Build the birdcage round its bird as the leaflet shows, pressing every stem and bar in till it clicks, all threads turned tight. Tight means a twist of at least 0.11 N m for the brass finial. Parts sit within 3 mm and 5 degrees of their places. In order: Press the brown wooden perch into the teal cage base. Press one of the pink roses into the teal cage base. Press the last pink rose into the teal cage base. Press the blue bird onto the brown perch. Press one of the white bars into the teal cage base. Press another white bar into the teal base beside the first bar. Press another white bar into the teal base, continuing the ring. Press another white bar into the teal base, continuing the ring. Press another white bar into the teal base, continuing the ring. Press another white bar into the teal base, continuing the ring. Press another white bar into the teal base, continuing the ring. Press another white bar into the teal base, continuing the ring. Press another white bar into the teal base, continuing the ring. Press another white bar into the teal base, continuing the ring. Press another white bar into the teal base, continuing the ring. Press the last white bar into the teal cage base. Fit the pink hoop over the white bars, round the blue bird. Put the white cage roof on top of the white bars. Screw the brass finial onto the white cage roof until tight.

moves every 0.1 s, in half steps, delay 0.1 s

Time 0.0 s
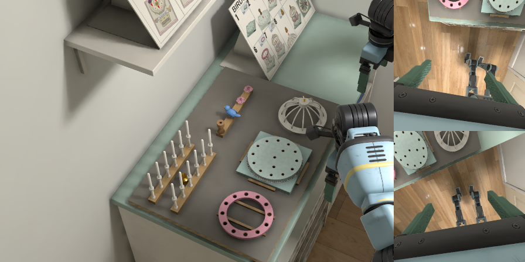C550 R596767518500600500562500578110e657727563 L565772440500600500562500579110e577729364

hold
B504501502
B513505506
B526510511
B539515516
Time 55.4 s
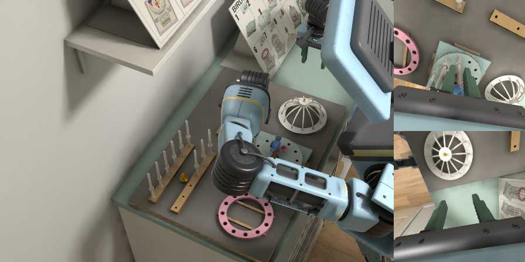C550 R569803571500600500413500549051e634759611 L518813508500600501533500594017e504747433

L500478500e506482498
L498456501
L495430497
L487418492
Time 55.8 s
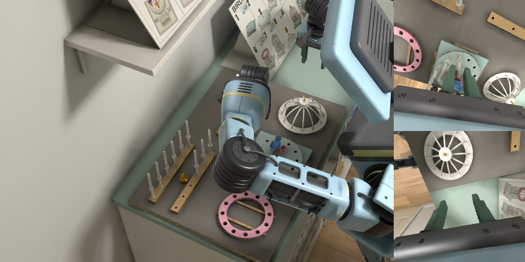C550 R569804571500600500413500549051e634760611 L518806508500600500533500594017e505744433

L465432478
L445462465498500501507
L423490458e495502458
L408508456
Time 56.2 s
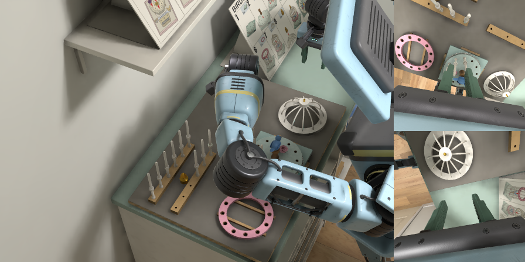C550 R569803571500600500413500549051e634759611 L509794503500600500533500594024e506740427

L398516459
L397520466
L402528475
L415542484
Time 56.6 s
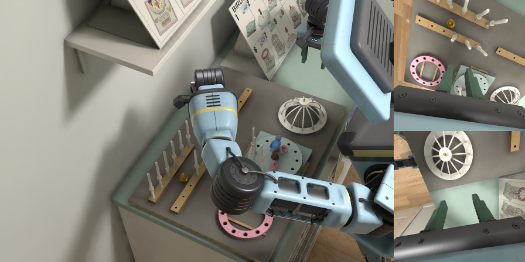C550 R569804571500600500413500549051e634760611 L487798495500600500533500594024e504744420

L443564491500500500500e491530505
L470582497e492530507
L489574499e492532502
L498554501e495526497
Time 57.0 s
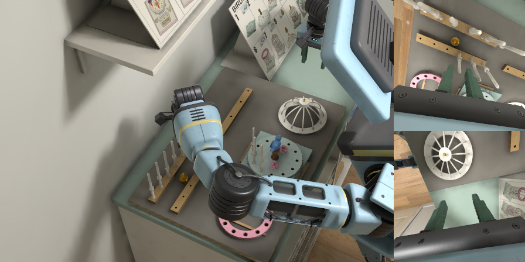C550 R569804571500600500413500549051e634759611 L476812493501600500533500594024e502751421

L501526502
L500508500
L500502500
hold
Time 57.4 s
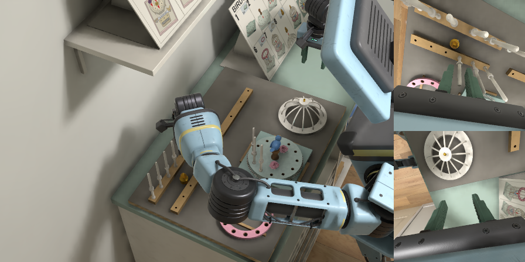C550 R569804571500600500413500549051e634759611 L476817493500600500533500594024e501755421

L500500500500500500476
hold
hold
hold
L500496500
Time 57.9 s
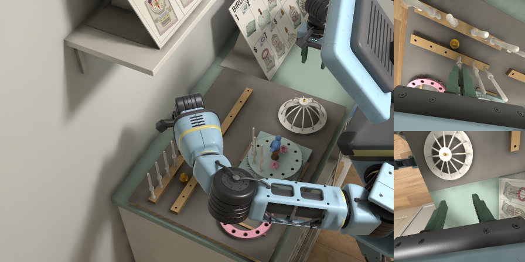C550 R569804571500600500413500549051e634759611 L476817493500600500533500594006e501755421

L500482500
L503464501
L516454503
L535454505
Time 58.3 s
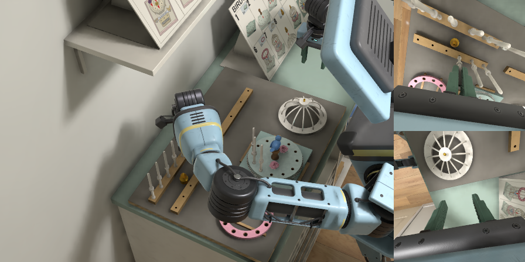C550 R569804571500600500413500549051e634759611 L477812493500600500533500594006e501753421

L559458521
L576466539e509470522
L582476551e510472539
L582484558e511478547
